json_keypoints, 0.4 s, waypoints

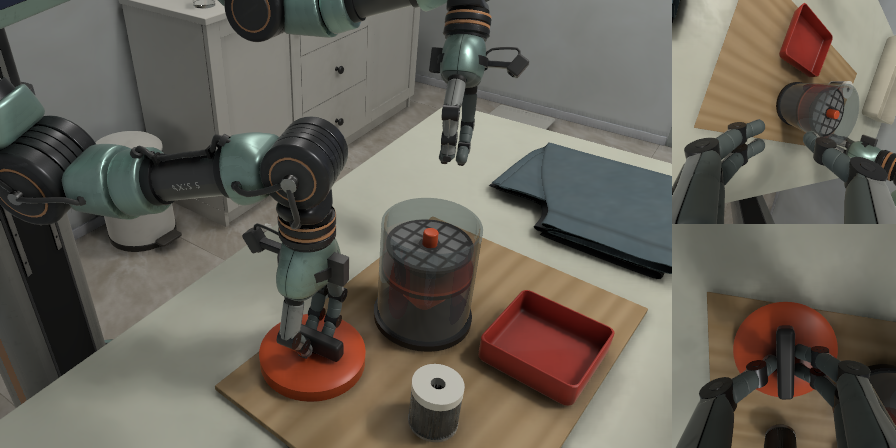R 533 -198 846, 0 0 -100, 19 98 0, 15, tips 0 -15 145, 12 18 147, -12 17 147. L 643 57 981, 5 -51 -86, -3 -86 51, 41, tips 0 30 145, 12 -29 147, -12 -29 147. Base. Camera 720 -687 1372, -25 78 -57, 95 30 0
{"right": {"points": [532.5, -197.6, 965.9, 529.4, -215.0, 845.9, 536.0, -180.5, 845.9], "thumb": [0.0, -14.7, 145.2], "index": [11.5, 18.0, 146.7], "middle": [-11.5, 17.0, 146.7]}, "left": {"points": [637.3, 118.4, 1084.2, 641.8, 30.4, 997.1, 643.7, 83.0, 965.7], "thumb": [0.0, 29.8, 145.4], "index": [11.5, -28.6, 146.6], "middle": [-11.5, -28.5, 146.6]}, "base": [0.0, 0.0, 0.000]}

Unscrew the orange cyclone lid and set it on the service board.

{"right": {"points": [532.2, -197.5, 965.7, 527.6, -222.7, 845.7, 537.0, -172.9, 845.6], "thumb": [0.0, -23.7, 145.1], "index": [11.5, 25.5, 146.6], "middle": [-11.5, 22.7, 146.6]}, "left": {"points": [637.9, 118.7, 1084.1, 642.4, 30.4, 997.2, 643.8, 83.8, 965.3], "thumb": [0.0, 30.4, 145.8], "index": [11.5, -28.9, 147.0], "middle": [-11.5, -28.8, 146.8]}, "base": [0.2, 0.0, 0.000]}
